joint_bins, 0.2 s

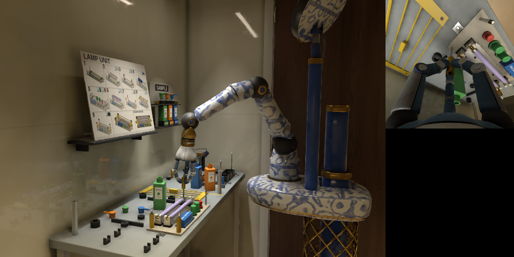R joints -64 34 -29 92 15 53 -69, 444 343 104, 10 0 -99, -19 98 -2, 8, tips 0 -9 145, 10 6 145, -13 8 146. Torso joints 526. Base. Camera -34 1514 430, 35 -93 -8, -94 -35 0

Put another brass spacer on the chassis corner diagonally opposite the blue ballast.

131 131 130 129 130 126 126 16 128 128 128 128 128 128 128 128 128 128 128 128 128
